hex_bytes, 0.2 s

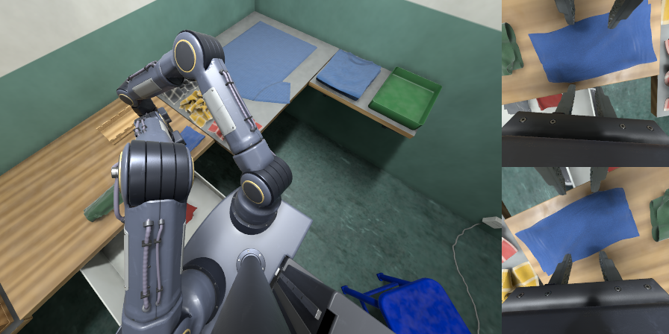R -372 635 430, 6 99 -9, -82 0 -57, 46. L -309 635 339, -7 99 11, 83 0 57, 34. Base. Head -55 66. Camera 1532, 0 91 41, 100 0 0

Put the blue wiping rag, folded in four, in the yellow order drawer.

7867F287083680866792F8878B68938447F165DB12800800800800800
